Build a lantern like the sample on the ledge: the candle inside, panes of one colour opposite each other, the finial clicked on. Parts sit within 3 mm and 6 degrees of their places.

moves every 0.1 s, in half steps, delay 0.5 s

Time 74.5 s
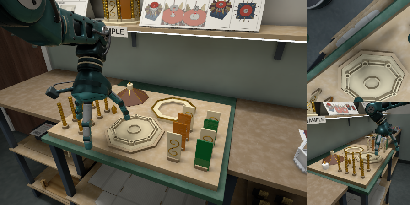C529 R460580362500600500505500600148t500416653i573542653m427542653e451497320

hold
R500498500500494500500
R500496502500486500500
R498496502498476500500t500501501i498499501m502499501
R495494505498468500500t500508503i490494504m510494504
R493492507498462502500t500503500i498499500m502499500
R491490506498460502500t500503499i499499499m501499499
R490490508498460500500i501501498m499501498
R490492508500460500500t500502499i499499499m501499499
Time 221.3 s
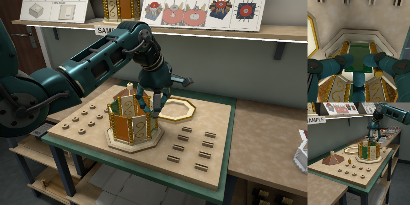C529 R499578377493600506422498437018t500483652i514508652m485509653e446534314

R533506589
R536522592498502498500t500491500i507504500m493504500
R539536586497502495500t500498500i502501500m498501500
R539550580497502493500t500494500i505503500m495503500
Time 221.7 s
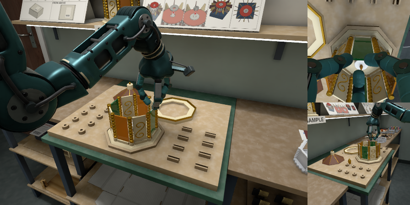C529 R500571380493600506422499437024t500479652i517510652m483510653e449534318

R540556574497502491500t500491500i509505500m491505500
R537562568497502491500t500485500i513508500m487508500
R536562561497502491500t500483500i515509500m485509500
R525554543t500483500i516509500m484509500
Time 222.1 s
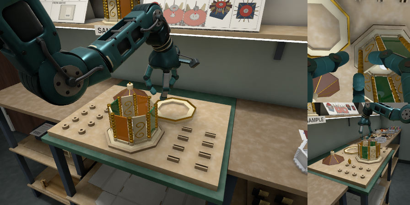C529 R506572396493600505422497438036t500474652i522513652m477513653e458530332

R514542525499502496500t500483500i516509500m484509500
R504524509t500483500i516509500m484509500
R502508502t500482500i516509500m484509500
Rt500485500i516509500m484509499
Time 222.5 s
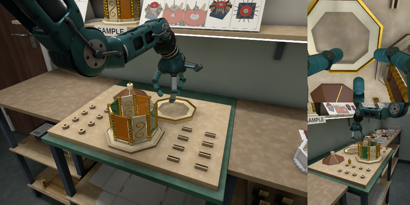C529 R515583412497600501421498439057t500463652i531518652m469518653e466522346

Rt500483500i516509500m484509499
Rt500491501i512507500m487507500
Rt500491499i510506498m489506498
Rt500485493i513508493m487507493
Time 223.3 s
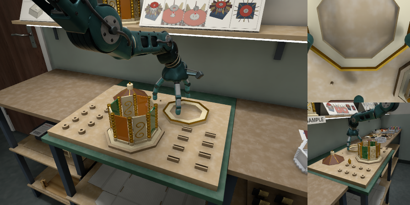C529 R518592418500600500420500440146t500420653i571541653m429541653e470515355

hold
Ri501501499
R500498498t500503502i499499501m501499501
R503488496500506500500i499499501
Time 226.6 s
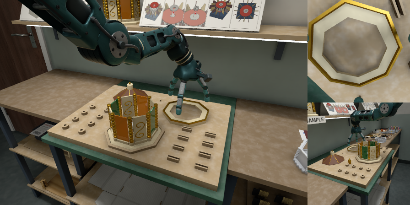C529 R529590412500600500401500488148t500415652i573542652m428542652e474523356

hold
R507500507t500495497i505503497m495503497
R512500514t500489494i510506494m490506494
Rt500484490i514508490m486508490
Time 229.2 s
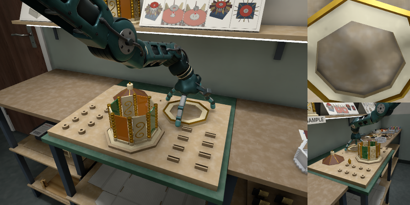C529 R530602414500600500401500488148t500391635i594554638m405555637e477522361

Rt500500499i497498501m502499501
Rt500503500i492495503m507496503
Rt500508502i486492505m513493505
Rt500511504i485492506m515491506
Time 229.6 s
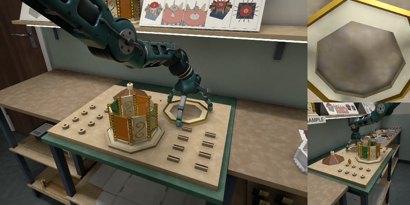C529 R530602414500600500401500488148t500403645i584549645m415549644e477522361

R500498500m514492506
R500488500
R500472500
R498450500500500500500
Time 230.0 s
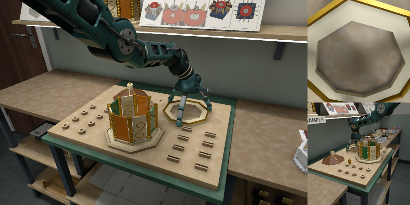C529 R530602414500600500401500488148t500405646i581547647m417548646e477522361

R494432497500500502500
R483416491499500504500
R469406482497500506500
R448412470497500506500
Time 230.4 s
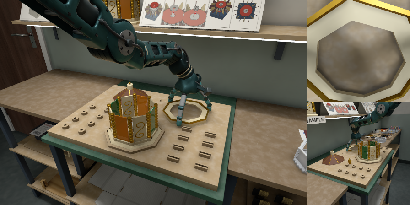C529 R530601414500600500401500488148t500406646i580546647m419547646e477522360

R434420462497500506500
R421438453
R414452448
R407472443
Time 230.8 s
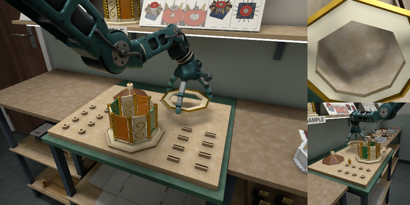C529 R528586412498600500401498488148t500406646i580546647m419547646e474527357

R405484440500500500500m512492505
R405492440500500498500
R407494443501500496500
R418502449499500496500
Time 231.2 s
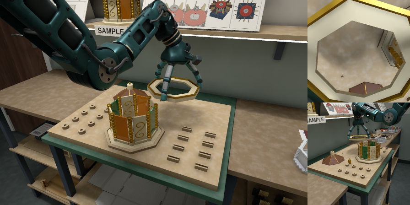C529 R514571404496600499401496488148t500406646i580546647m419547646e467534351

R432510457498500498500
R458520474
R480528486
R494520497500500500500
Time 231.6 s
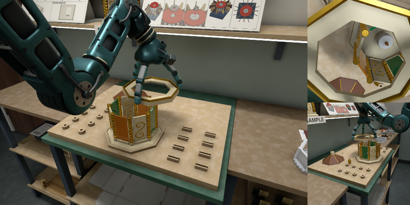C529 R494567392498600500401498488148t500406646i580546647m419547646e456542340

R498508500
hold
hold
R500502500
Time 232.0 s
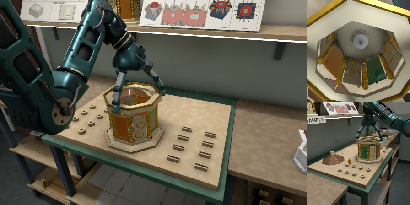C529 R482570385500600500401500488148t500406646i580546647m419547646e448547330

R500504500
R500508500
R500512500
R500514500
R500512500
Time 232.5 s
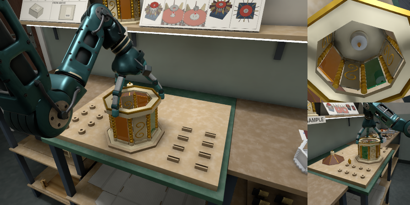C529 R482572384500600500401500488148t500406646i580546647m419547646e447547328

hold
hold
hold
Rt500505502i493496503m506496503
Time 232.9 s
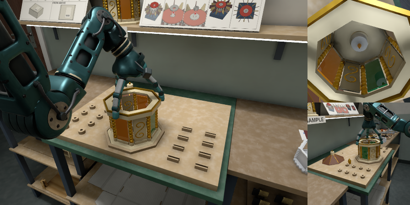C529 R482574384500600500401500488148t500406646i580546647m419547646e446547327

R500498500t500501500i500500501m500500501
Rt500499499i501500499m499500499
Rt500498499i501501499m499501499
Rt500498498i501501498m499501498
Rt500497498i502501498m498501498
Rt500494496i505503495m494503496
Ri505503496m496502497
Rm497502498
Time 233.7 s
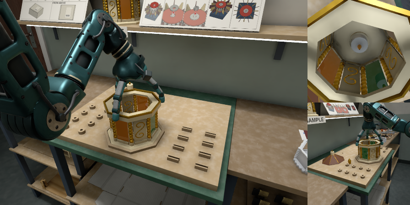C529 R482575384500600500401500488148t500405645i582547646m417548645e446548326

R500494500t500497498i504502498m497502498
R500480500t500495496i505503497m495503497
R500468500t500497497i503502498m497502498
R500462502500498500500i502501499m498501499
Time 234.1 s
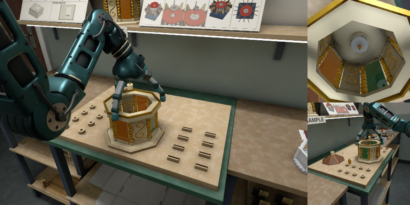C529 R482575384500600500401500488148t500401643i584549644m415549643e446548326

R496464509498496498500t500506505i496498503m504498503
R494474521498492498500t500505504i495497503m505497503
R492484533500490498500t500508506i492496505m508496505
R492490543500490498500t500504503i492496506m508496506
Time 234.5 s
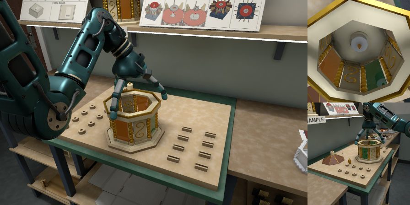C529 R482573385500600500401500488148t500396639i590552640m410552640e447547327

R489494549500490498500t500506505i493496506m507496506
R489496553501488496500t500509507i491495507m509495507
R488496555503488496500t500510506i490494506m510494506
R488498555502488498500t500510505i490494504m510494504
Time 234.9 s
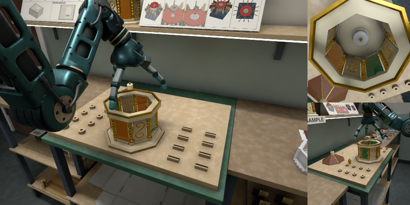C529 R481566386501600500401501485148t500399641i589551641m411551641e447546332

R488500557502488498500t500509503i494497503m506497503
R488500557503486496500t500507501i493496501m507496501
R487502559503486496500t500506500i491495500m509495500
R487504559503486496500t500505500i490494500m510494500
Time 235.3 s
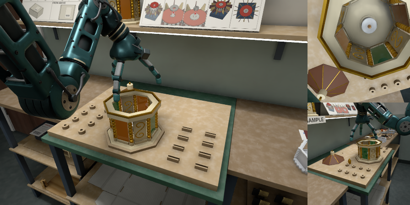C529 R480565396503600500403503477148t500406647i580546648m420546648e448544338

R487506559505488497500t500508500i490494500m510494500
R488508557505486497500t500509500i496498500m504497500
R488510555504486499500t500509500i494497500m506497500
R488514555506488499500t500508500i491495500m509495500
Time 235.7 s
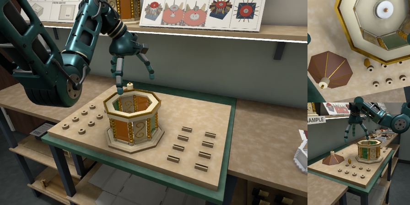C529 R477565408505600502405505469146t500419653i570540653m430540653e447541345

R488520555507488497500t500508500i490494500m510494500
R489522553507486497500t500508500i490494500m510494500
R489524549507488497500t500508500i490494500m510494500
R491524549507488497500t500507500i490494500m510494500
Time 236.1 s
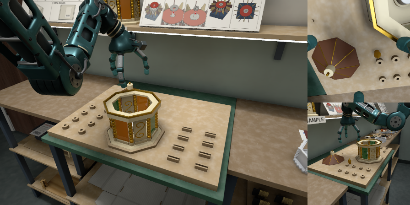C529 R475566420507600504409508460121t500428652i558534653m442534653e446538352

R492526547507488497500t500507500i490494500m510494500
R492526543508490499500t500508500i491495500m509495500
R491528537508490499500t500510500
R493528525507490497500t500512500i496497500m504497500
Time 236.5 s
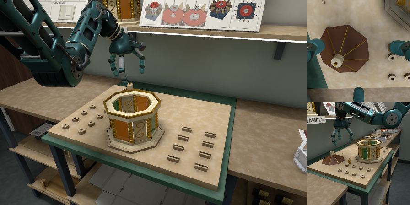C529 R472570432508599508413511451098t500439652i548528652m452528652e446535356

R497524516505492497500t500512500i495497500m504497500
R499514506t500512500m504497500
Rt500505500i496497500m504497500
R500500500502500500500i499500500m501500500
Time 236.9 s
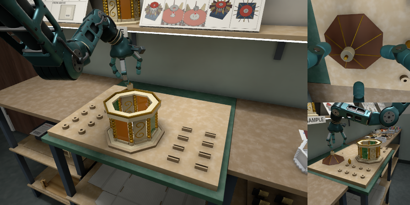C529 R471575442509599513418514445074t500448653i537521653m464521653e445532360

Rt500504499i494497499m506497499
Rt500501500i499500500m501500500
R502502502502500500500t500505499i494497498m506497498
R504510511507500497500t500500501i501501500m499501500
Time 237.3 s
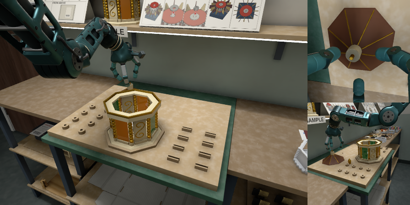C529 R470580446509598516421517441056t500463653i531518653m469518653e445532361

R507520518511502494500
R505526515511502494500t500499500
R504530511507500495500
R501534504
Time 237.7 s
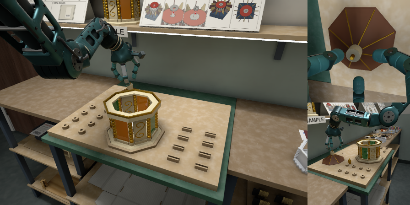C529 R470580446509598517421518441047t500467652i527516652m473516652e445532360

R500530502502500500500
R500518500
hold
hold
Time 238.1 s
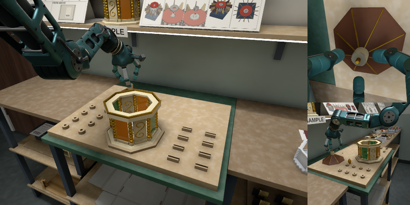C529 R471583449512597523421523443047t500468653i527516652m473516652e445533360

hold
Rt500503500i497498500m503499500
Rt500509500i493496500m507496500
Rt500511500i490494500m510494500
